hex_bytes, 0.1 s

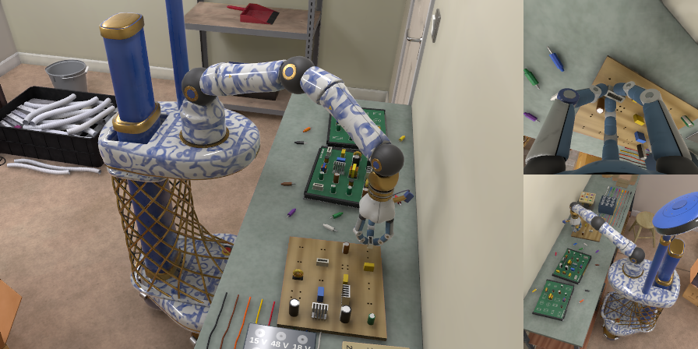R 288 874 872, 0 100 1, -15 1 -99, 11, tips 0 -14 146, 12 6 146, -12 6 146. Base. Camera 940, 0 61 79, 100 0 0

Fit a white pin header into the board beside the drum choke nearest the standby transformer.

7EC71479D800800800FFF800800800800800800800800800800800800
